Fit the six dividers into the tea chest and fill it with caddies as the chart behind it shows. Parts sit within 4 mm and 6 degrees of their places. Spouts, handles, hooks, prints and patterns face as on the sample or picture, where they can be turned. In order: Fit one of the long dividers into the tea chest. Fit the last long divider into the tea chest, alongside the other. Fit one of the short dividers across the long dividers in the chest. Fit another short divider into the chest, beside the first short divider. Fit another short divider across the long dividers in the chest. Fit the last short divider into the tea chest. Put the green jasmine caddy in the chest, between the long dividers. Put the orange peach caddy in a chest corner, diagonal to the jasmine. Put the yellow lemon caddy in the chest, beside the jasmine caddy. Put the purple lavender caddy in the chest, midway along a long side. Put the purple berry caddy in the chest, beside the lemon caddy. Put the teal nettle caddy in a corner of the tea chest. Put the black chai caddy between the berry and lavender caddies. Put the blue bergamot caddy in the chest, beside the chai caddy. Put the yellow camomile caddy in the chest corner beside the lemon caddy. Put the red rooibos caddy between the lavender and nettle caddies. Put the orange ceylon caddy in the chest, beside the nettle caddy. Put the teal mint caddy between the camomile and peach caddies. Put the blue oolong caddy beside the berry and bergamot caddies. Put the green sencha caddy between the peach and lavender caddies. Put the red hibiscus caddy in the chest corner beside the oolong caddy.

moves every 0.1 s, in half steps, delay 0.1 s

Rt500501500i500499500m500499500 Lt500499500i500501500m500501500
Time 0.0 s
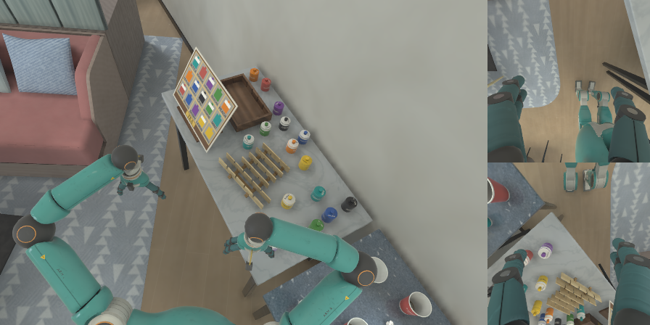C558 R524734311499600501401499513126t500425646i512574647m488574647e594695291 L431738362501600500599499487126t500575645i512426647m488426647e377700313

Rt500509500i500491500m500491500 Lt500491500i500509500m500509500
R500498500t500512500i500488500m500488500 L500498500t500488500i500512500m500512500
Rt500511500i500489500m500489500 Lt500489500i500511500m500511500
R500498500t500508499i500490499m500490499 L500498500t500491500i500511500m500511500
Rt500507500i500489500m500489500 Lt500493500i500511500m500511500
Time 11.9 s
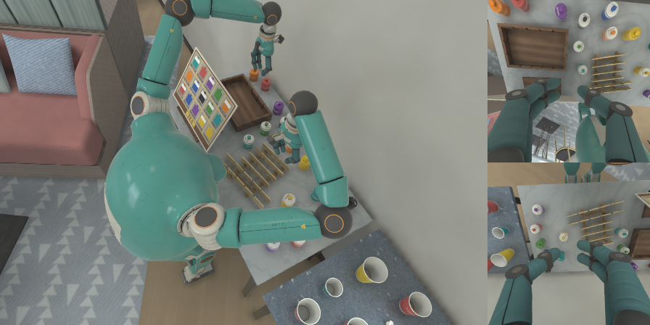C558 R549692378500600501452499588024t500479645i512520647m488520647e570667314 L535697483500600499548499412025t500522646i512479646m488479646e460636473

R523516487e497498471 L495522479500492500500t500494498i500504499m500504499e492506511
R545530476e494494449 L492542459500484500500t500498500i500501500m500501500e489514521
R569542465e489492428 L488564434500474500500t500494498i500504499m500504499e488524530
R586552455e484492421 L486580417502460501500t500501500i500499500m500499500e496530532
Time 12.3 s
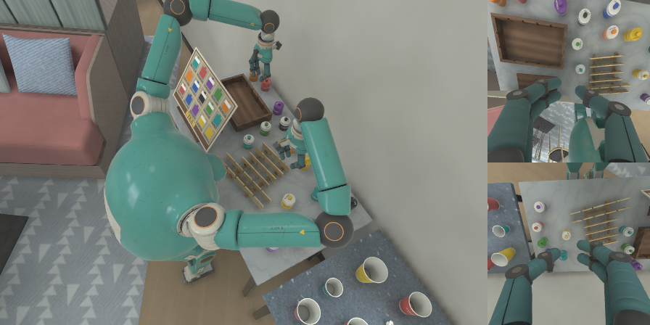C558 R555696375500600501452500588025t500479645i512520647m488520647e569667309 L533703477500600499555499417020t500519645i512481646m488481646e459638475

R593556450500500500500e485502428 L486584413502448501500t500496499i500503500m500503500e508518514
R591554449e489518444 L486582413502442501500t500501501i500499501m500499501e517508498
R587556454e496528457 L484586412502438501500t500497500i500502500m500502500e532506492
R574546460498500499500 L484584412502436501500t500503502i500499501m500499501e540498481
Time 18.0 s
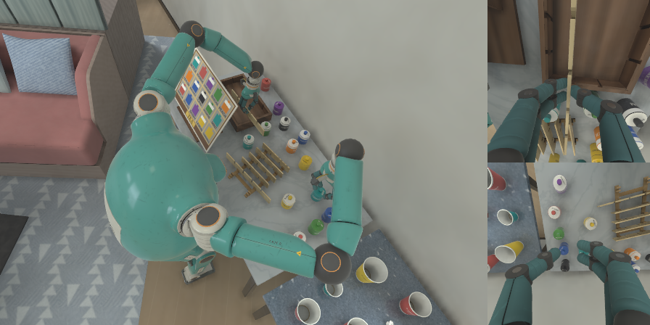C558 R585714360500600500452500588025t500479645i512520647m488520647e566672289 L527767495496600493587507550000t500509645i512493646m488493646e465671493

L452504601500506500500
L461506593
L473512570
L486514542
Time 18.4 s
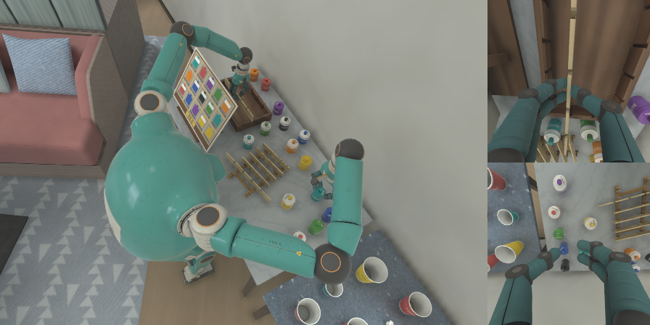C558 R585714360500600500452500588025t500479645i512520647m488520647e566672289 L516768517496600493588506546000t500509645i512493646m488493646e456675497

L495512518
L500512504
L500510500
L500506500
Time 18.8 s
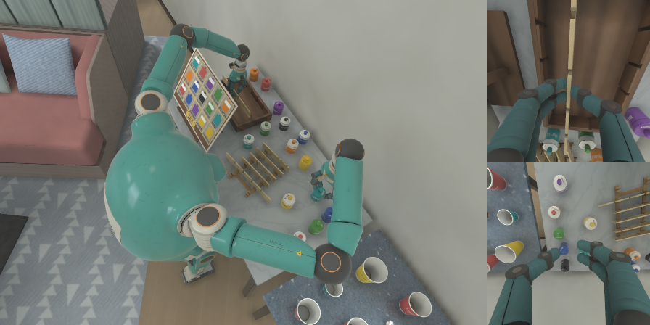C558 R585714360500600500452500588025t500479645i512520647m488520647e566672289 L514771522496600493588506546000t500509645i512493646m488493646e456678498

hold
hold
hold
L502502501
L503506504
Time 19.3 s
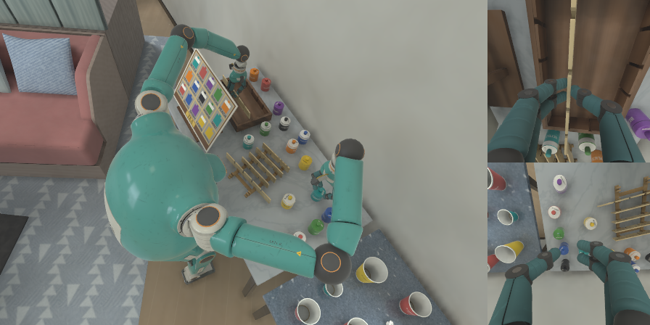C558 R585714360500600500452500588025t500479645i512520647m488520647e566672289 L514771522496600493588506546000t500509645i512493646m488493646e456679498

L503512504
L501516503
L498512504
L497506505
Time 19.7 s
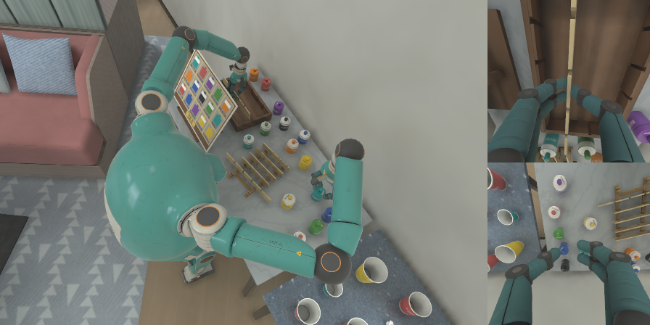C558 R585714360500600500452500588025t500479645i512520647m488520647e566672289 L515774523496600493588507546000t500509645i512493646m488493646e457680498

L498508504502500501500e508500498
L500514500504500502500e514500496
L501518498505500503500
L500524496
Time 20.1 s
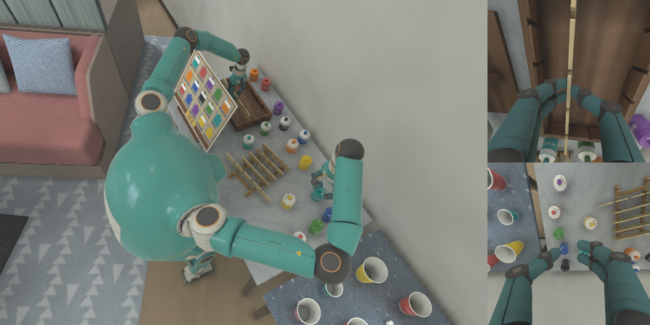C558 R585714360500600500452500588025t500479645i512520647m488520647e566672289 L514776524496600495588506546000t500509645i512493646m488493646e459680497

L502528496504500502500
L501530498
L501528498
L500522500t500483491i500514493m500514493
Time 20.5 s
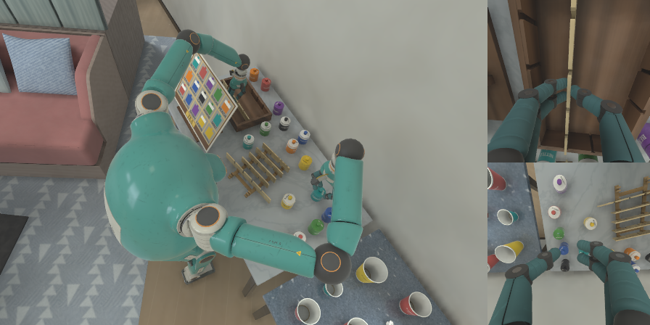C558 R585714360500600500452500588025t500479645i512520647m488520647e566672289 L515782523494600497588507547000t500509645i512493646m488493646e461683497

L500514500t500494497i500505498m500505498
L500506500t500501500i500499500m500499500
L500506500t500502500i500498500m500498500
Lt500503500i500497500m500497500
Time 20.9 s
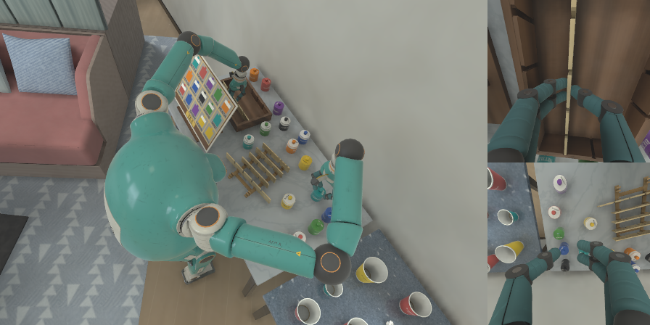C558 R585714359500600500452500588025t500479645i512520647m488520647e566672289 L515784523494600497588507547002t500510645i512491647m488491647e462685497

Lt500504500i500496500m500496500
R500498500 Lt500509500i500491500m500491500
Lt500507500
hold
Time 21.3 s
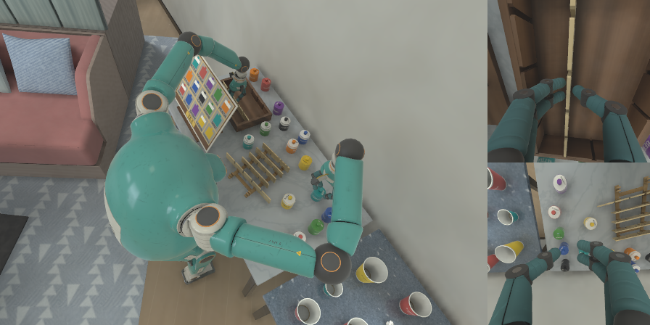C558 R585714360500600500452500588025t500479645i512520647m488520647e566672289 L515785523494600497588507547014t500516645i512486646m488486646e462685497

hold
L500476500
L502450496t500500501
L513432480
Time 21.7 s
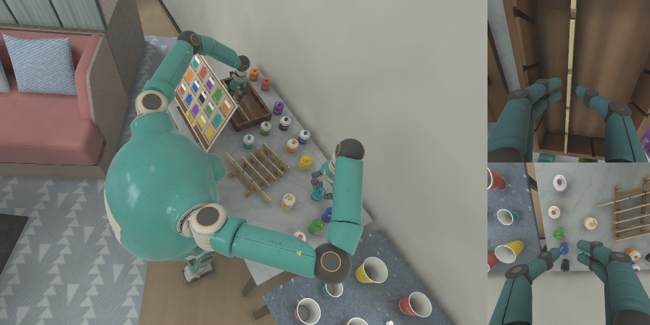C558 R585714360500600500452500588025t500479645i512520647m488520647e566672289 L515782523494600497588507547021t500519645i512481647m488482647e462684497

L526432457
L542444427499498502500
L552460401499496502500e529460480
L554476384500494500500e540464476
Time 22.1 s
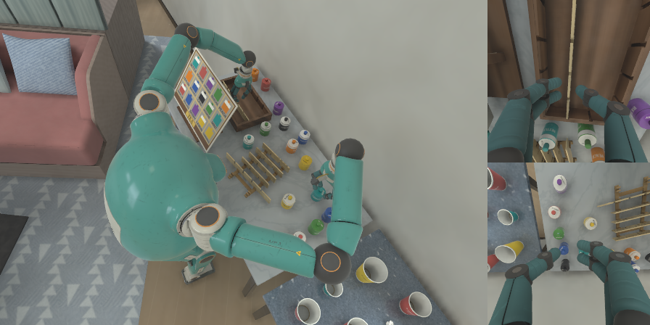C558 R585714360500600500452500588025t500479645i512520647m488520647e566672289 L521769511494600497588507547021t500519646i512481647m488482647e461675496

L551482380500492500500e541470475
L543488378500492500500e545474472
L540488376498492499500e547474468
L530494373498492499500
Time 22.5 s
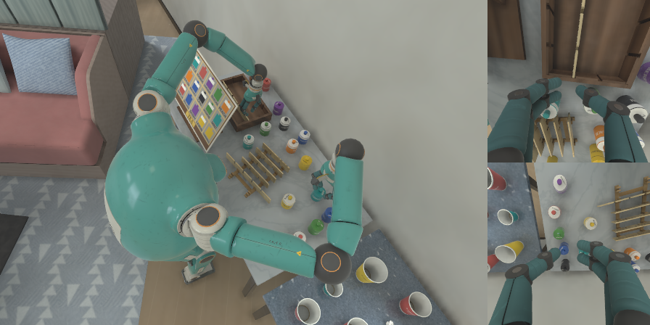C558 R585714360500600500452500588025t500479645i512520647m488520647e566672289 L532765485494600497585506552021t500519646i512481647m488482647e470668490

L526496373498492499500
L518498371500492500500
L509502371500492500500
L502504371500492500500e552478446
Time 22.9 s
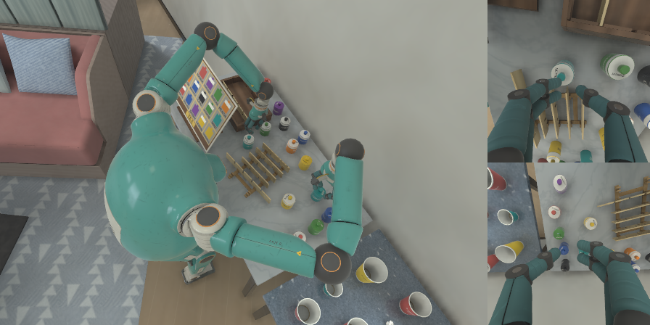C558 R585714360500600500452500588025t500479645i512520647m488520647e566672289 L536764457494600497582506557021t500519646i512481647m488482647e481664482

L497506371498492499500e554480438
L490512372498492499500
L482522374498492499500
L478530381500494500500
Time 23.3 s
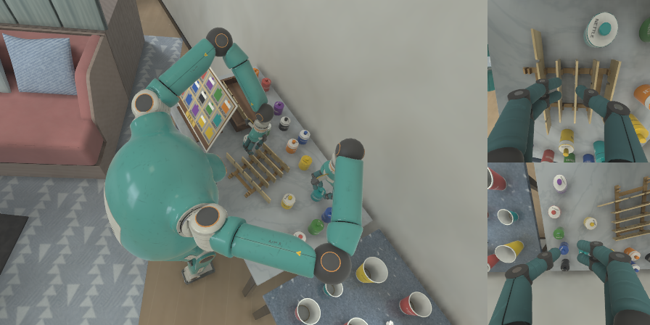C558 R585714360500600500452500588025t500479645i512520647m488520647e566672289 L536766433495600496579506561021t500519646i512481647m488482647e492659469

L478534395499494502500
L483536427
L488534459498498499500
L493522483
